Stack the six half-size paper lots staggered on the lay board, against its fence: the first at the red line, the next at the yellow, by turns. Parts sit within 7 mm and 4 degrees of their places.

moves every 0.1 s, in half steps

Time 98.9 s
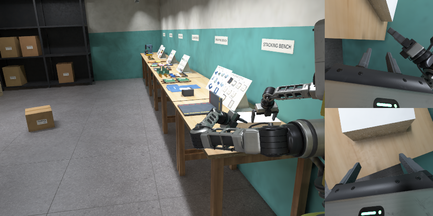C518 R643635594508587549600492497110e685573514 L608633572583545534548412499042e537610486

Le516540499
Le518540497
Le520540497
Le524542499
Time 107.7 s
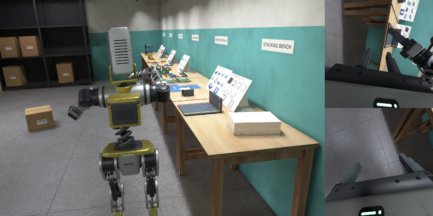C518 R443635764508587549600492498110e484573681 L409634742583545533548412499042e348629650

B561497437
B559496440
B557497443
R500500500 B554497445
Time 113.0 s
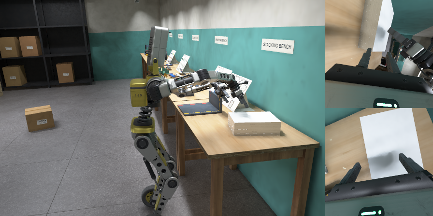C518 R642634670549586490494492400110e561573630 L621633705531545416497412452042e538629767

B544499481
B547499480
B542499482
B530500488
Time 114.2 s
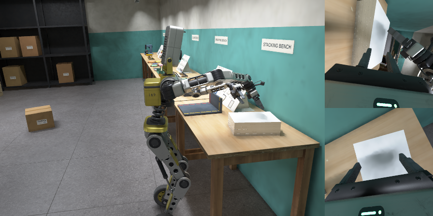C518 R664635659548587487488492401110e580573624 L646633695525545414494412453042e566629763

R497514526500496500500 L496504506500496500500
R494524542500492500500 L495506512500494500500
R495536548500490500500 L493508514500492500500
R496550536 L495508512500492500500
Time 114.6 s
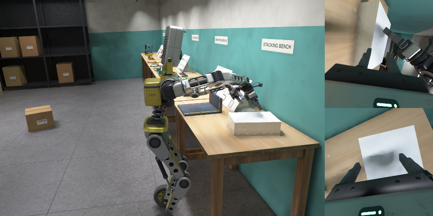C518 R663640667549587490493492401110e581577629 L645635697529545415496412452042e563630765

R499552518500496498500 L496506508500494498500
R500544506
R500532502500500500495e502528498 L498500498
R500528498 L500500494
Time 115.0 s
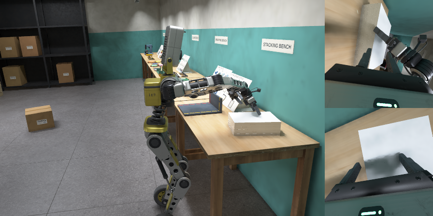C518 R663649669549586490495492400105e581583631 L644635698532545416497412452042e561631767

R500530492498500500495 L500500494
R500524494 L500500496
R500528496500500502495 L502502496
R500528496 L502504494500500502500
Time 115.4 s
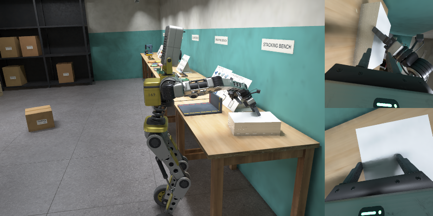C518 R663651668551585488494489401097e581585632 L644635697532544416497412452042e562631766

R500528498504500504495 L504502494
L504502496
R500528498506500504495 L504502496
R500524498512500503500 L504502494
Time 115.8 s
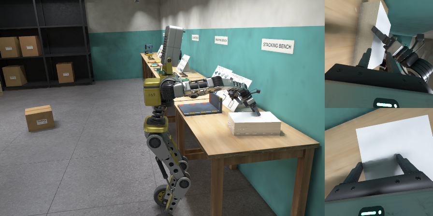C518 R663651669551585487494489401096e581585632 L644635696531545416497412452042e562631766

R500520498522500503500 L504502492
R500518498530500502500 L505506488
R500516498534500502504 L509512481
R500516498538498502500 L513516475
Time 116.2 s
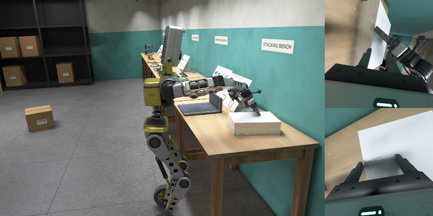C518 R663649668551586498494501400093e582582623 L644636694531545416497412452042e563632764

R500518498538498500504 L514520467
R498518500540498500500 L518524459
R498520500538498502504 L521528453
R498524502528498502500 L525532445
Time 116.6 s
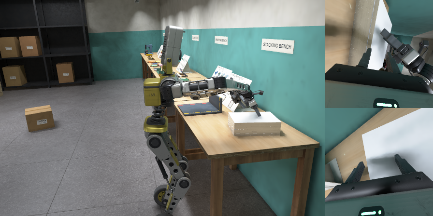C518 R663646667553582521495527404087e582582611 L647640685531545416497412452042e566633758

R498530504516500503504 L525534441500500500497
L521532447
R498532504506500506504 L520526457
L514518471
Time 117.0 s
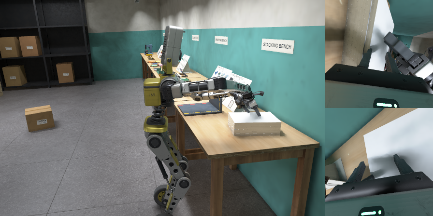C518 R663646667553581524496531405082e581582609 L652647674531544416497412452039e569633748

R498532502506500506504 L509510485500498500461
hold
R498532500504500506504 L504500498
hold
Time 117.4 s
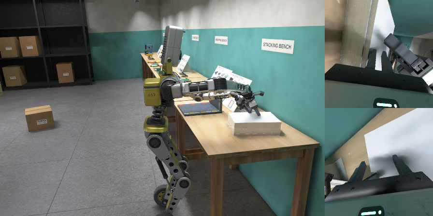C518 R663646668553581526496533406077e581583609 L653648672532544416497412452016e570633746

R498532498502500504504 L504498498
hold
R498530494500500506504
hold
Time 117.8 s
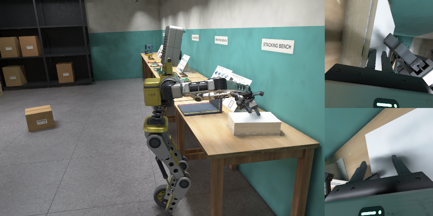C518 R663646668553580526496533406072e581583609 L653647672532545416497412452016e570633746

R498530492
R498528492500502504510
R497518490496502504500
R499504486492502504510
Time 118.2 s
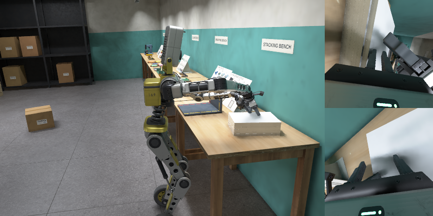C518 R663646669553581526496533406080e581582609 L653647672531545416497412452016e570633746

R501482480488502505500 L504496504
R501456476482502503511 L504492508
R497436482480500501500 L501482512
R493438480478500501505 L497472522500498500500
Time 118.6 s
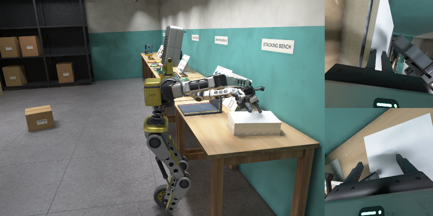C518 R663638665552584515495521402094e581576610 L653646672531545416497412452016e570633747

R491448476478500501500 L496460538500498500500
R491456474480500501505 L495446554500496500500
R488458473482500503500 L494434570500494500500
R488460473482500503504 L492430581498494498500
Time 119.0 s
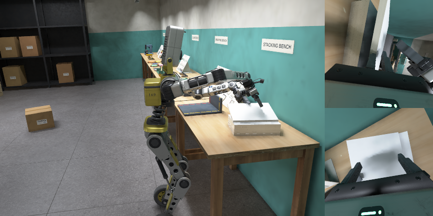C518 R661627659551586502495506400104e579569611 L652636684533547418499413450016e569630756

R488462473482500503500 L493428585498494498500e487476559
R487464475484500503500 L491430583498494500500e487472557
R487468479488500501500 L486430581e485474553
R489472481492500500500e490476499 L478438579498496498500e479480551
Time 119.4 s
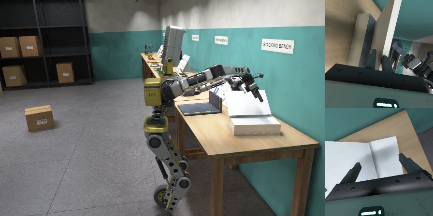C518 R659620654550586493495494400108e577564611 L649621702536547419501414450016e566624768

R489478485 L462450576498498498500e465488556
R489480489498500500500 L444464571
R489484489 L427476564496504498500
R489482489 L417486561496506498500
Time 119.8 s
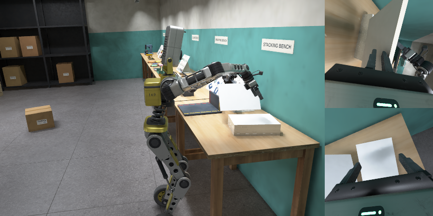C518 R657615651550586491495492400108e575560609 L637614718536548420500414449016e556622780

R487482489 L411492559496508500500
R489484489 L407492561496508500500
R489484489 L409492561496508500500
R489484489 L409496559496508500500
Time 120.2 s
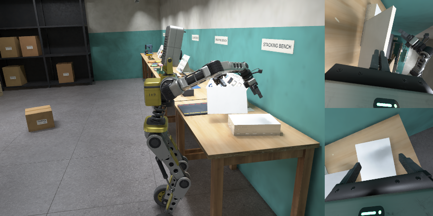C518 R654611648550586491495492400108e573557606 L617612731533546418497413450000e538621793

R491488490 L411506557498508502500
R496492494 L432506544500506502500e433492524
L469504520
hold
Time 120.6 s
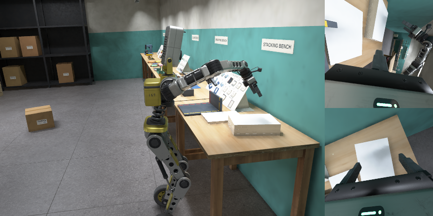C518 R653609647550586491495492400108e572556604 L603612739530546416495413451000e524618798

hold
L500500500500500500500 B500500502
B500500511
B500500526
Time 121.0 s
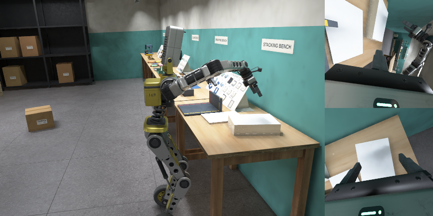C518 R654609648550586491496492400108e573556605 L603611740531546417496413451000e523618799

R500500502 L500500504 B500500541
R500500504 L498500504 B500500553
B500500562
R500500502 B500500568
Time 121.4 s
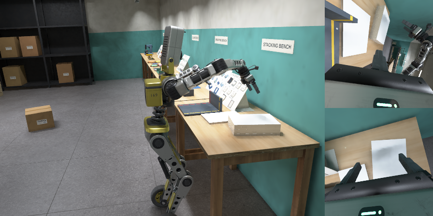C518 R656610669550586498509492401108e583556618 L594611753541546421502413450000e503618801

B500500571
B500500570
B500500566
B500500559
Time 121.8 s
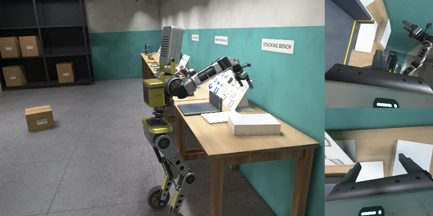C518 R653610703550586508530492405108e593556637 L575612772557546432513413452000e477618800

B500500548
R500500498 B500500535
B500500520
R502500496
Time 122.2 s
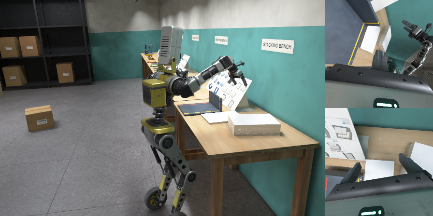C518 R648610724548586515542492410108e597556648 L561612782566546440519413454000e463618797

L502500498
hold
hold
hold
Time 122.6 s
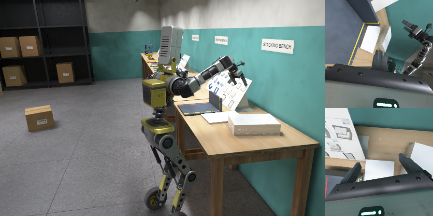C518 R648610723548586515542492410108e597556648 L561612782565546440519413454000e463618797

R504516502500502500500 L502506496
R508538504502506500496 L503512490500502500510
R512568507502512502500 L507522482502504500508
R514590507504516502495 L511528473502504500510
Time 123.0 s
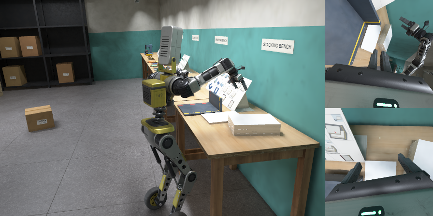C518 R650620725548587513536494407103e598560650 L562615779564547439518414453006e463620796

R519602509504516502500 L510532469502504500500
R519606511504518502496 L510532469502504500503
R519606511506518500500 L510534471502504500500
R519606511506518500497 L510534471502504500504
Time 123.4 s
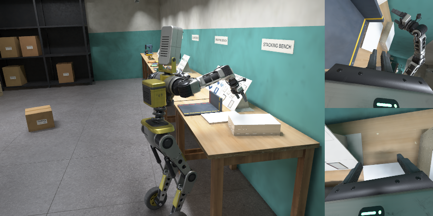C518 R654643727549587510524497403096e600572657 L565622772562547438517414452017e464623795

R517604509504516500500 L510534469502504500500
R515602509504512500500 L510534469502504500504
R510594507502508500500 L510534469502504498500
R506584504502504500500 L510534469502504498504
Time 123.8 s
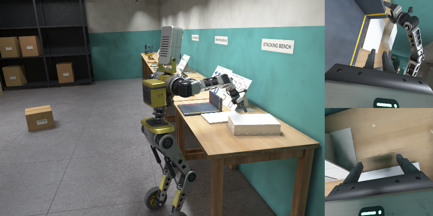C518 R657663729549587507515499401096e599588665 L567629766561548437515415450021e466627793

R502562504 L510534469502504500500
R502538502500500500500 L510532469502506500504
R496518500 L510532471502506500500
R488506497 L512534471502504500504
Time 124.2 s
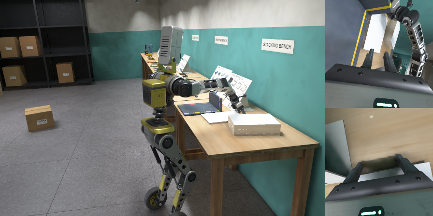C518 R657672729549587507515500401096e598595667 L569636760559549435513416448029e468631791

R478500493e511492477 L512534469502504500500
R467498490e514490471 L510534469502504500504
R459498488e515488473 L510534469502504500500
R453500487e513478475 L510532469502504498504
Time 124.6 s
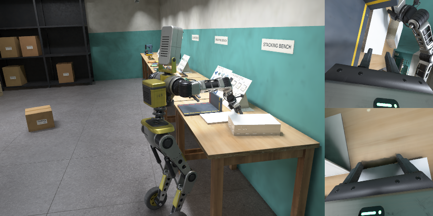C518 R651672727550586507515500401096e601593662 L572644753557550434511416447037e471636789

R451502485e509480481 L510532471502504498500
R453502485 L509530473502504500500
R453504485 L507524480502502500500
R451504483 L503514488502502500500
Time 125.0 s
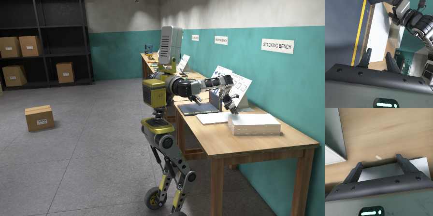C518 R642672724550586508515500401096e603588658 L574650747555550433509417445041e474639787

R451504483 L502506494
R455504484
R465504488 L500500500
R475502491498500502504
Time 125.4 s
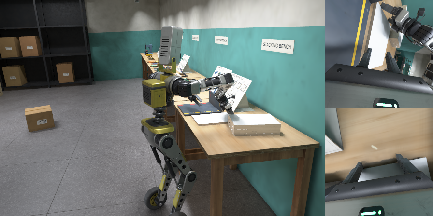C518 R633672720550586508515500401096e603585656 L575651747555550433509417445041e474640786

R486490495
R488472499498500502507
R474450503500500500500
R456438506
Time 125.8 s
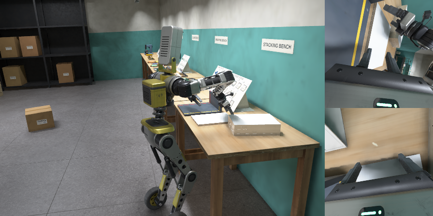C518 R629666720550586507515500401107e603581654 L575651747555550433509417445041e474640786

R433444512498500500500
R415460517494500500500
R407482521490500499500
R409496523490500499500
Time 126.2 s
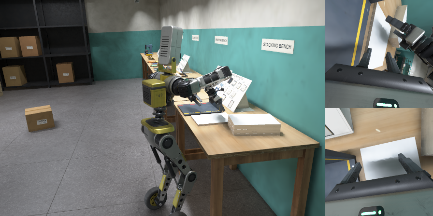C518 R612657723550586504515496401107e600574660 L574651747555550433509417445041e474640786

R429502518492500500500
R453502513494500500500
R476502505
hold
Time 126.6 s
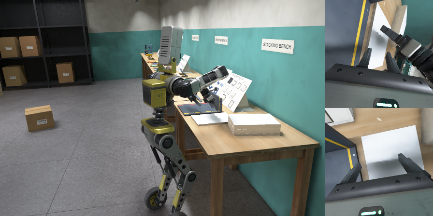C518 R600657726551586500515492401107e596574667 L574651747555550433509417445041e474640786

hold
hold
hold
R502512506 L500506506
R505528510e495512514 L501510512
